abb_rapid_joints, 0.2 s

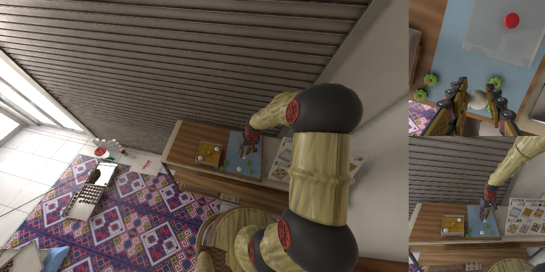R joints -4 11 36 102 -2 32 -10, 500 12 126, -2 -1 -100, 27 -96 1, 29. Torso joints 301. Base. Camera 35 182 945, 56 9 -83, 15 -99 -1
MoveAbsJ [-3.5,10.7,36.4,102.1,-2.5,32.2,-10.0], vmax, fine, tool0;
g_MoveTo 28.6;
Set_torso [301.4];
Set_base [0.0,0.0,0.0];

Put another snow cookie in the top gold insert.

MoveAbsJ [-10.1,10.9,36.3,102.0,-1.8,33.5,-8.2], vmax, fine, tool0;
g_MoveTo 25.9;
Set_base [0.1,0.0,0.0];
